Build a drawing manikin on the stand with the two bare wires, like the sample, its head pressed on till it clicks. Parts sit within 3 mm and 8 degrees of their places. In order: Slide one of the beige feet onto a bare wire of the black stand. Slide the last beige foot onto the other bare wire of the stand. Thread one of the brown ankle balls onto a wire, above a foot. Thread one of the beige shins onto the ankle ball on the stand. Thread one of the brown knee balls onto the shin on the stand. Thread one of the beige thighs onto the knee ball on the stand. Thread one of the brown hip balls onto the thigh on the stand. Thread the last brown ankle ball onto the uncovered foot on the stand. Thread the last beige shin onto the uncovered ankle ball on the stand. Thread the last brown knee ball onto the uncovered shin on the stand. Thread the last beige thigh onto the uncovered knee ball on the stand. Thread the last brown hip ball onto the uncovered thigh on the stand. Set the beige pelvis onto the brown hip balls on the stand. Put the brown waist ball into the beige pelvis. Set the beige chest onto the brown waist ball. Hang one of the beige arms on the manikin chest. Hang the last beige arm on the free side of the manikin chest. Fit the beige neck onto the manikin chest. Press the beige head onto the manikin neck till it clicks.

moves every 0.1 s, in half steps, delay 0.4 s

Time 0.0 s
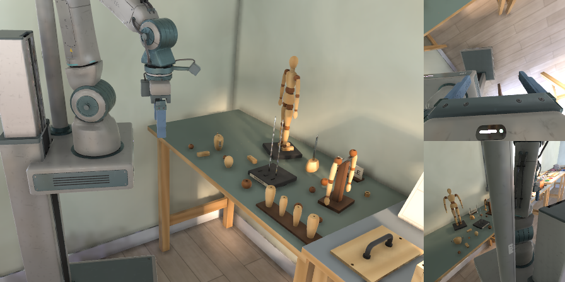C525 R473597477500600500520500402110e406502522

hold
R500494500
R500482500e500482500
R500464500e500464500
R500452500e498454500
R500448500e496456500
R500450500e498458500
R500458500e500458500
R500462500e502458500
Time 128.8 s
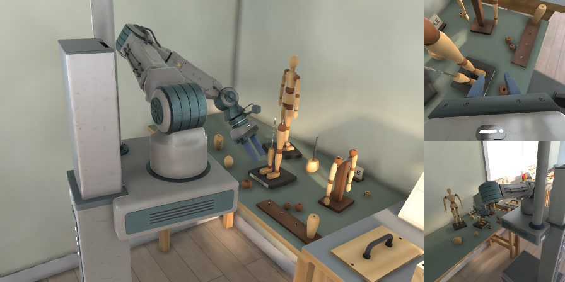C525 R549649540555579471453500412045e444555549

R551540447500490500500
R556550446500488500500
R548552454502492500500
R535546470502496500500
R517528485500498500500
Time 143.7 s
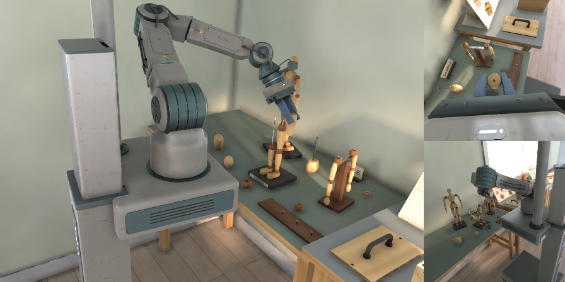C525 R569607535551579465443500418030e453542549

R491514547502490500500e497514504
R496516522
hold
R500500500
hold
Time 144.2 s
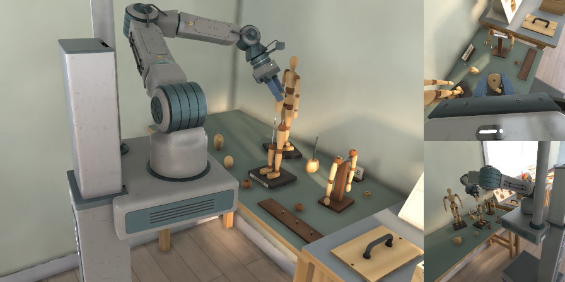C525 R564600558555579473456500410030e449542547

hold
R500500498
hold
hold
hold
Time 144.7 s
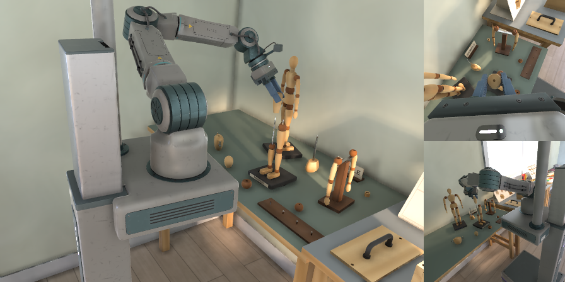C525 R564602561556579475458501409030e449543547

R500502500
R500504500
R500506500
R500510498
R500512498
R502512500
R500510500
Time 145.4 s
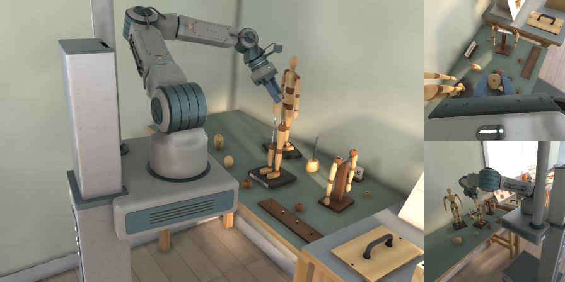C525 R564603561556579475458501409030e449544548

R500510500
R500512500
R500512500
R500510500
R500508500
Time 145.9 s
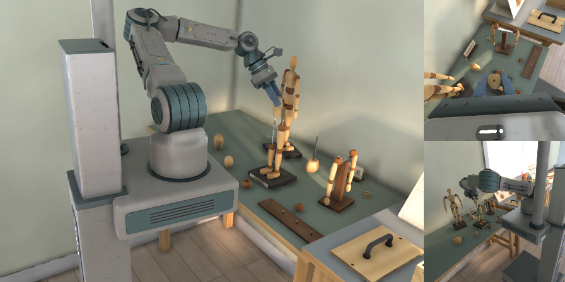C525 R564606560556579475458501409030e449545548

hold
hold
hold
R500524500
R500550500
